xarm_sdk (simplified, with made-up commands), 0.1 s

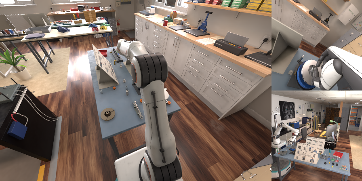R 656 -191 156, -1 -1 -100, -20 -98 1, 4, tips 25 49 154, 25 85 157, 9 62 105, -14 58 93, -30 56 85. Base. Head -22 45. Camera 18 126 689, 66 -27 -71, -37 -93 0
arm.set_servo_cartesian([655.5, -191.1, 155.5, 179.4, 0.4, -11.8])
arm.set_gripper_position(22)
arm.move_thumb(24.9, 48.8, 154.2)
arm.move_index(25.4, 85.3, 156.8)
arm.move_middle(9.2, 62.0, 105.2)
arm.move_ring(-14.1, 57.5, 93.2)
arm.move_little(-30.2, 55.6, 84.6)
base.move(0.0, 0.0, 0.0)
head.move(-22.0, 44.8)

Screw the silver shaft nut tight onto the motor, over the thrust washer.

arm.set_servo_cartesian([655.4, -192.9, 157.9, 179.4, -0.1, 10.6])
arm.set_gripper_position(23)
arm.move_thumb(25.0, 49.1, 154.1)
arm.move_index(25.1, 84.9, 156.7)
arm.move_middle(9.1, 62.2, 105.5)
arm.move_ring(-14.2, 57.7, 93.1)
arm.move_little(-30.5, 55.9, 84.4)
base.move(-0.1, 0.0, 0.0)
